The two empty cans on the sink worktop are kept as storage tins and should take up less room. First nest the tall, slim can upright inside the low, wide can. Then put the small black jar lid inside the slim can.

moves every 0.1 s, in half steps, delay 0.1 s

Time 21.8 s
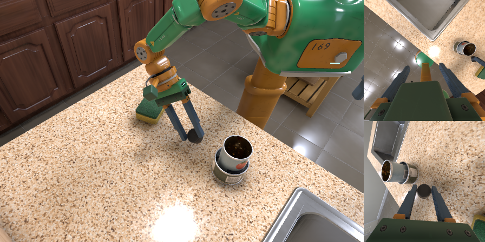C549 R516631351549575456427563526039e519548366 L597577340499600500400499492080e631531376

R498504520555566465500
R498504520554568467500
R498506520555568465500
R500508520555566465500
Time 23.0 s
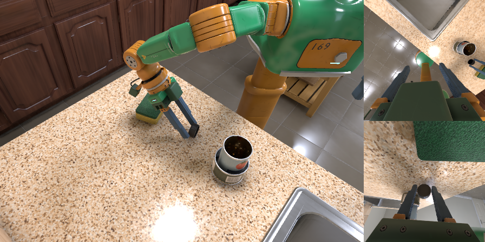C549 R516637360558577472543500590039e519561360 L597577340499600500400499492080e631531376

hold
R502500502
R502504502
R502508500
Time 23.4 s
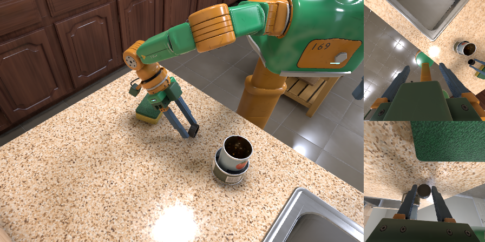C549 R515637360558576472543500590039e518561360 L598577340499600500400499492080e631531376

R502510500
R503510503
R503510505
R502510502
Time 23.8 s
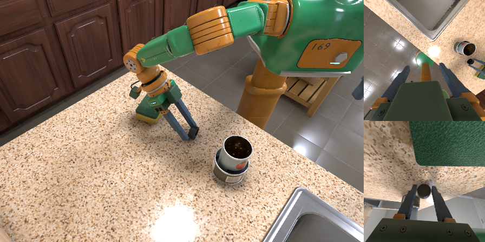C549 R516639360558576472543500590039e518562360 L597577340499600500400499492080e631531376

R502500502
hold
hold
hold
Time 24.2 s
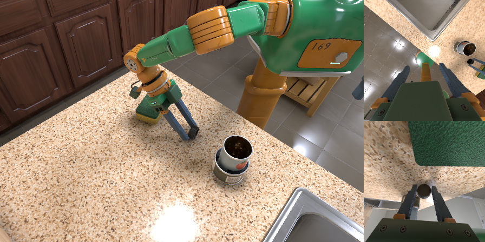C549 R516639360558576472543500590039e518562360 L597578340499600500400499492080e631532376

hold
hold
R502498502500500500510
R502498502500500500507
hold
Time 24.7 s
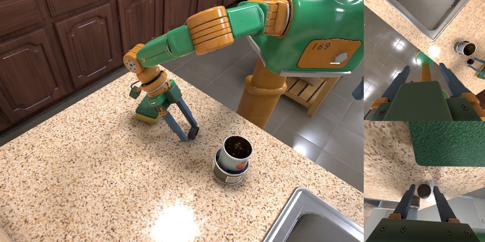C549 R515639360558576472543500590049e518562360 L597577340499600500400499492080e631531376

hold
R502496502500496500520
R502484500500482502500
R500478500499466504500
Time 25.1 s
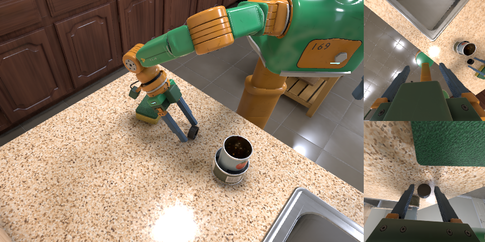C549 R515638360559576474541500591064e518562360 L597577340499600500400499492080e631531376

R500480498497452505500
R502484498497442505500
R502488498496438507500
R502492498496438507500
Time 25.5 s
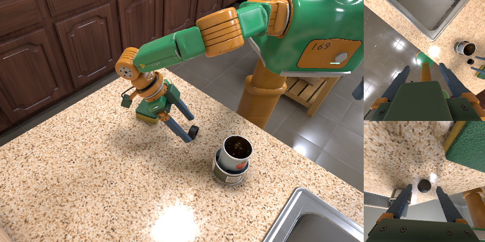C549 R515634359561579495505502600066e522561357 L597577340499600500400499492080e631531376

R502494500496438507500
R502494500497438505500
R504496501497438505500
R504498501496438507500
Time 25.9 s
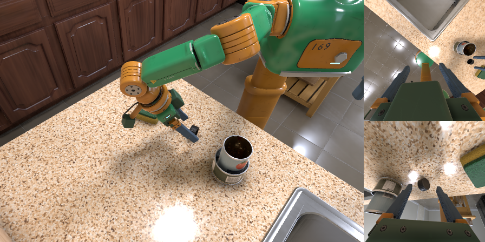C549 R515633359553582520461503592066e528561353 L598577340499600500400499492080e631531376

R502498500496438507500
R504498501497440505500
R504500501497444505500
R503502503497452505500
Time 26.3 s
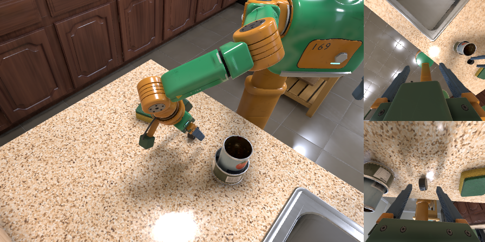C549 R516633358535585539424502565066e538561350 L598577340500600500400500492080e631531376

R503504503497462503500
R502506502499472504500
R502504502500486502500
hold
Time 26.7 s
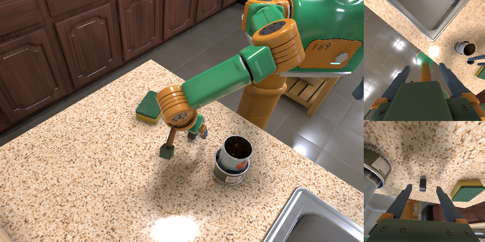C549 R516634358522587545410499544066e546560349 L598577340499600500400499492080e631531376

hold
R503500497500500500482
R504502491500500500464
R505506489
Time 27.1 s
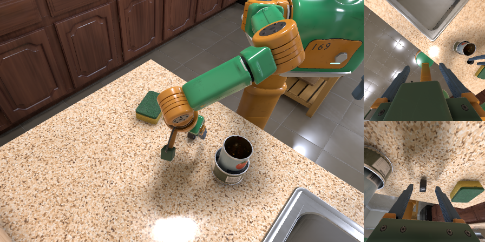C549 R516634357522586545410500543049e546560348 L597577340499600500400499492080e631531376

R502508492
hold
R502502502
hold
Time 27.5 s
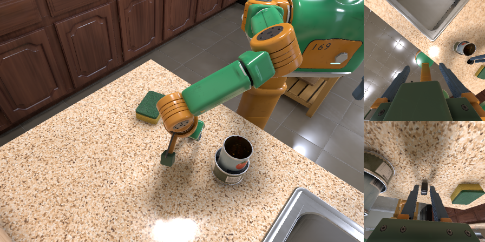C549 R516635355522586545410500544030e545562348 L597577340499600500400499492080e631531376

R503500503500500500485
hold
R502498502
hold
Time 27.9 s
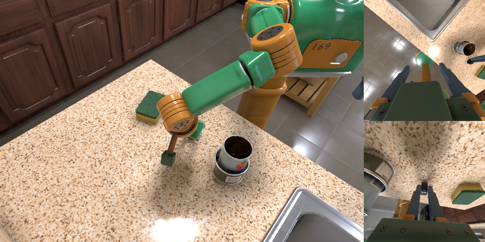C549 R516635356522586546410500544018e545562348 L598577340499600500400499492080e631531376

hold
R502500502498500502496
hold
R502498502500500500500
hold
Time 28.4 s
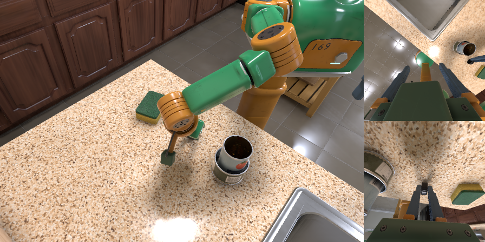C549 R516635356521587545410500544018e546562348 L597577340499600500400499492080e631531376

R502500502
hold
R503484503
R504456501498498500500
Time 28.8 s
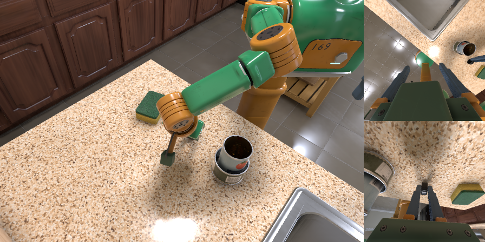C549 R516635356522586545410500544017e545562348 L597577340499600500400499492080e631531376

R507426497497488497500
R514406493493474494500
R524402485488456489500
R532408476483438486500
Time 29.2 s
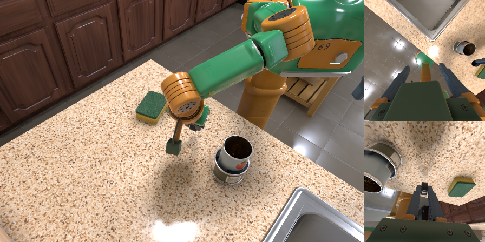C549 R517621354519588544406502535017e549553351 L597577340500600500400500492080e631531376

R535424473479424483500
R537444471478418481500e537450539
R539460474478418481500e530456539
R537470473476418480500
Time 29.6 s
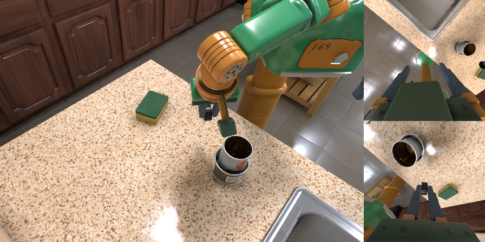C549 R523605349507593537402514484017e559541358 L598577340499600500400499492080e631531376

R537480473476418480500
R537486471475418482500
R537492471475418482500
R537498473475420482500
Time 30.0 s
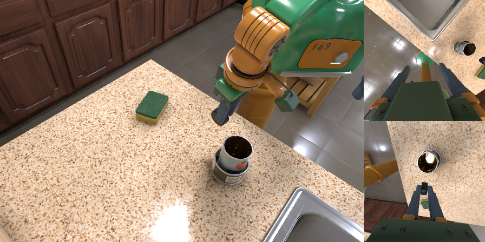C549 R531601342501597522431517429018e565534366 L597577340500600500400500492080e631531376

R534504475477422483500
R529508478479428483500e494486517
R525512481483440486500e492492508
R519518486484452488500e498500502
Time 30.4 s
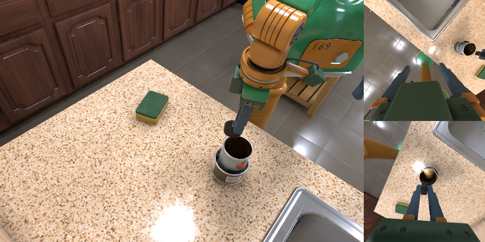C549 R537601336504600507482508402017e565530372 L598577340499600500400499492080e631531376

R514516493489468494500e503504497
R507508497
hold
R503500503500500500500
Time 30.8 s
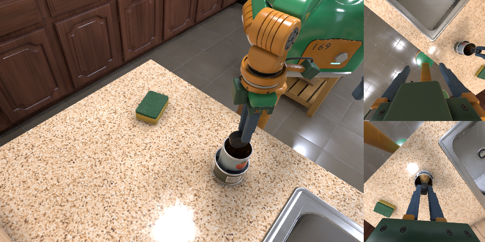C549 R540604334509600501507500400017e565530373 L597578340499600500400499492080e631532376

hold
R503500505
R507502508
R510506508
R511510506
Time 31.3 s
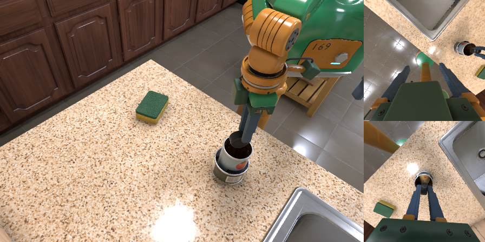C549 R541604334509600501507500400017e565530373 L597577340499600500400499492080e631531376

R507520506
R503534505
R501548504
R501558504
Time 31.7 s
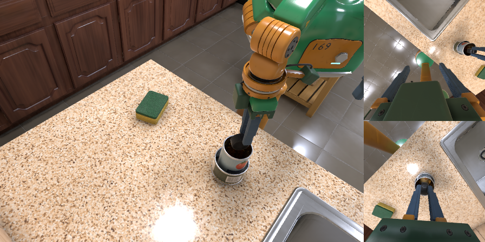C549 R542609335509600501507500400017e566530372 L598577340499600500400499492080e631531376

R501562504
R501562504
R501556504
R501548504
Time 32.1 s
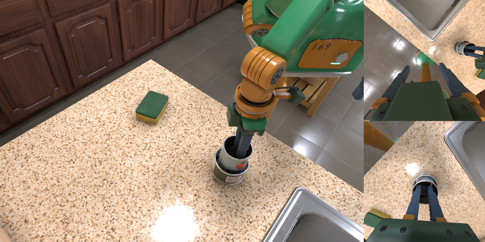C549 R542622335509600501507500400017e564534367 L597577340499600500400499492080e631531376

R500538502500500502500
R500532502
R502518502
hold
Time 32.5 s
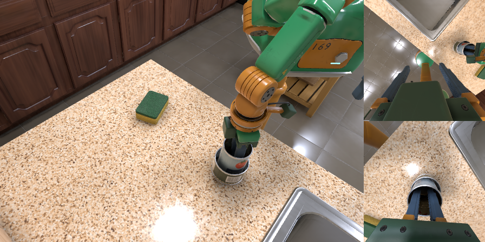C549 R542631335509600501507500400018e563538362 L598577340499600500400499492080e631531376

R501506504
hold
hold
R502502502500500498510
R502500502500500498505
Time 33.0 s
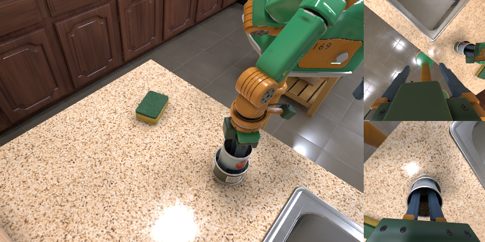C549 R542631335508600500507500400017e564538362 L598578340499600500400499492080e631532376

hold
R502494502
R503482503
R503466503
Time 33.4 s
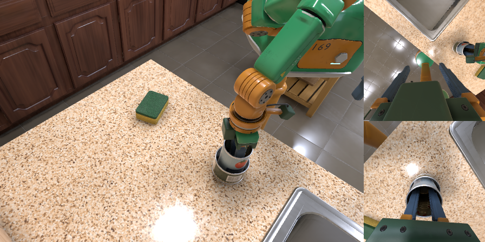C549 R542631335509600501507500400022e564538362 L597578340499600500400499492080e631532376

R502450502
R502442500
R502436500
R502432500
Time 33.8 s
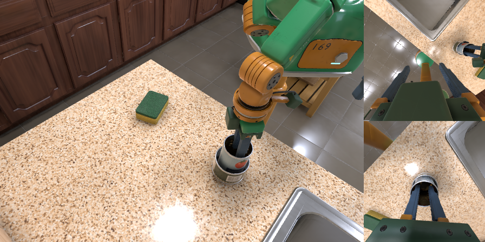C549 R542622335509600500507500400022e566535366 L598577340499600500400499492080e631531376

R503430505
R504432509500500500540
R505438515500500500540e499480531
R506446520500500498540e496480530
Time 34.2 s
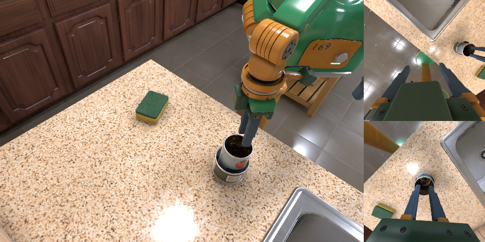C549 R542607336508600500507500400026e568531373 L598578340499600500400499492080e631532376

R504456519500500498532
R503466515
R504480511
hold
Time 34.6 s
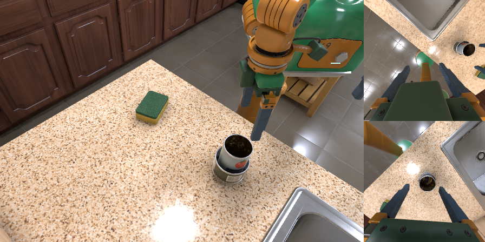C549 R542598339509600500507499400080e568528378 L598577340499600500400499492080e631531376

hold
hold
hold
hold
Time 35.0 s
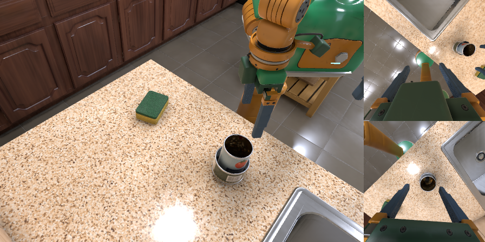C549 R543597340509600500507500400080e568527379 L598578340499600500400499492080e631531376

hold
hold
hold
hold
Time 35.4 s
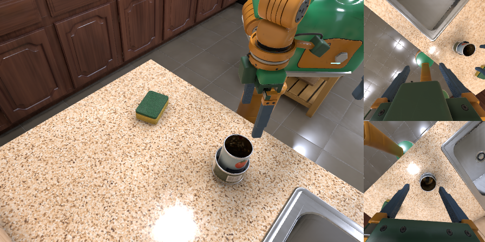C549 R543597340509600501507500400080e568527379 L598577340499600500400499492080e631531376

done
